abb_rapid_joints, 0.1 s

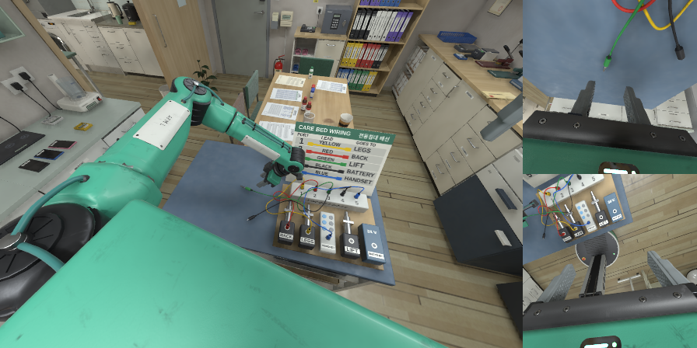R joints 146 51 -113 113 -51 98 -122, 437 -247 588, 0 0 -100, 0 -100 0, 110. L joints 87 23 -122 95 79 -93 -7, 534 213 121, -8 58 -81, -99 -13 0, 44. Torso joints 830. Base. Head 24 52. Camera 124 29 743, 56 25 -79, 41 -91 0
T_ROB_R: MoveAbsJ [145.7,50.8,-112.8,113.5,-50.8,97.6,-121.7], vmax, fine, tool0;
T_ROB_R: g_MoveTo 110.0;
T_ROB_L: MoveAbsJ [87.4,22.7,-121.8,95.0,79.2,-93.0,-6.7], vmax, fine, tool0;
T_ROB_L: g_MoveTo 44.1;
Set_torso [829.6];
Set_base [0.0,0.0,0.0];
Set_head [24.1,52.0];

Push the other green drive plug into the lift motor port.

T_ROB_R: MoveAbsJ [145.6,50.8,-112.8,113.6,-50.9,97.5,-121.6], vmax, fine, tool0;
T_ROB_L: MoveAbsJ [85.5,21.7,-127.3,94.5,73.2,-93.6,-8.7], vmax, fine, tool0;
Set_torso [830.6];
Set_head [24.0,52.0];
